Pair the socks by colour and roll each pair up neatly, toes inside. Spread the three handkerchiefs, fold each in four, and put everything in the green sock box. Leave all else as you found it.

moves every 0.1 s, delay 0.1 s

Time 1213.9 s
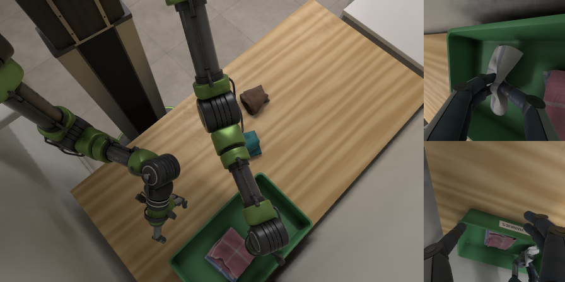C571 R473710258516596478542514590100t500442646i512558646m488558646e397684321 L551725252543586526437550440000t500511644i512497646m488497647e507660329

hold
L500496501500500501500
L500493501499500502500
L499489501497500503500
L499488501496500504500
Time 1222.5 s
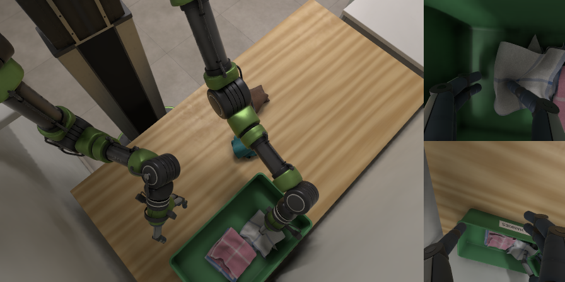C571 R473710258516596478542514590100t500442646i512558646m488558646e397684321 L556734260509600499427506432044t500531645i512470646m488471646e515667344

L499489500
L498485500
L497482499
L496480498
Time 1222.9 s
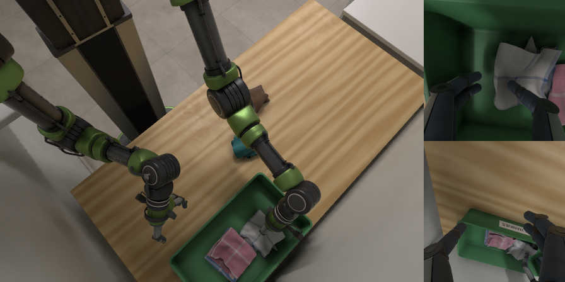C571 R473710258516596478542514590100t500442646i512558646m488558646e397684321 L556730260509600499427506432044t500531645i512470646m488471646e515667344

L495481497
L496485497
L496489498
L498494499
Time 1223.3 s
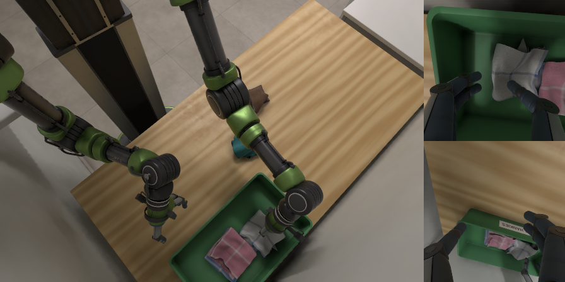C571 R473710258516596478542514590100t500442646i512558646m488558646e397684321 L555725259509600499427506432044t500531645i512470646m488471646e514667344

hold
hold
L499499501
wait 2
L497499499t500492500i500508500m500508500
L494499498t500488500i500512500m500511500
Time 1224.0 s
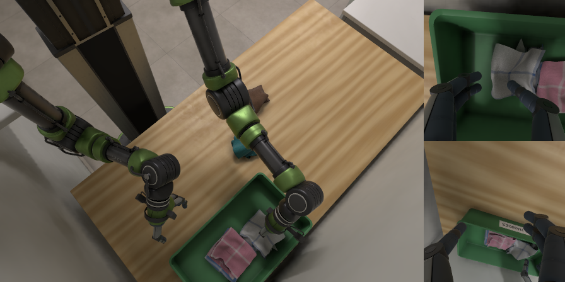C571 R473710258516596478542514590100t500442646i512558646m488558646e397684321 L554724259509600499427506432043t500531645i512470646m488471646e514667343

L490499496500500501500t500497500i500501500m500501500
L487500495t500493498i500506499m500506499
L485500494500500502500t500497500i500504500m500503500
L485500493500500502500t500493498i500506499m500506499
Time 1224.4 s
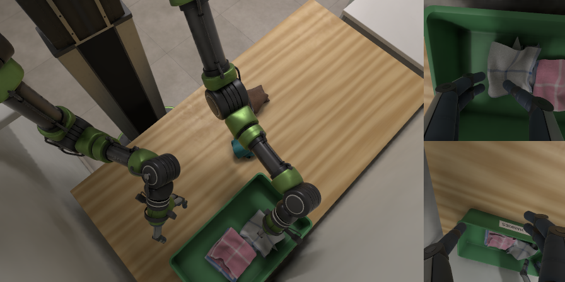C571 R473710258516596478542514590100t500442646i512558646m488558646e397684321 L551724257508600499427506432026t500521645i512478646m488478646e513667343

L485500494500499503500t500485494i500512496m500512496
L487501495t500498500i500502500m500502500
L488502496499500502500t500495499i500505499m500505499
L489503496499500502500t500508504i500496502m500495502
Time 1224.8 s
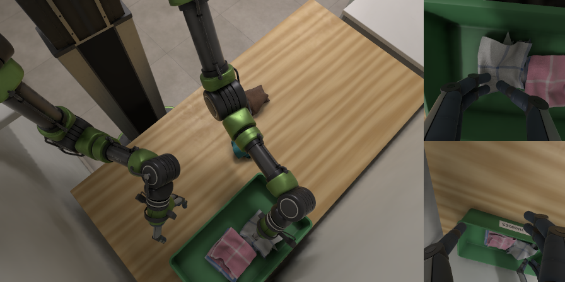C571 R473710258516596478542514590100t500442646i512558646m488558646e397684321 L547725255506600500427504431010t500513643i512486645m488486645e512667342

L490506497499500502500
L491510498500500502500
L492514498500500502500i500498501
L494515499500500502500
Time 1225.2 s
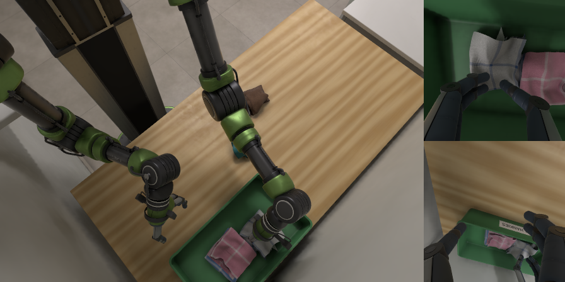C571 R473710258516596478542514590100t500442646i512558646m488558646e397684321 L544727254504600499427502431018t500518645i512483646m488482646e511667342

L496515499
L498515500
L499514501
L500513501
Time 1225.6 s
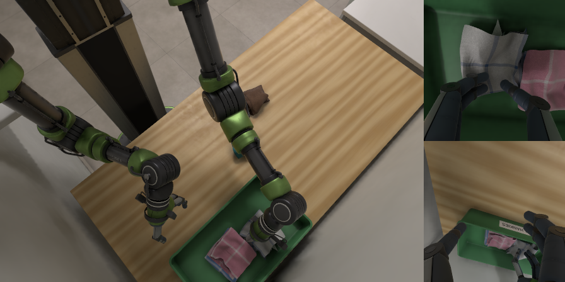C571 R473710258516596478542514590100t500442646i512558646m488558646e397684321 L542732253502600499427501431020t500519646i512482647m488482646e511667341

L500510501
L500508501
L500504501
L500502501
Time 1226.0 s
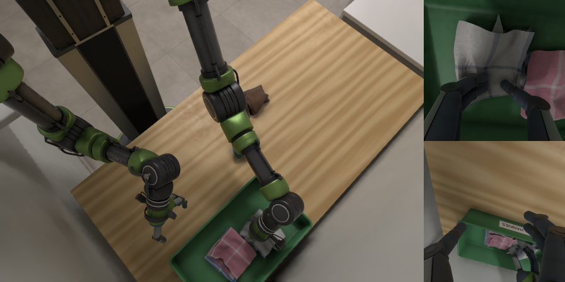C571 R473710258516596478542514590100t500442646i512558646m488558646e397684321 L542736253502600499427501431020t500519646i512482647m488482646e512666340

hold
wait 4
L499500501
hold
L499501501
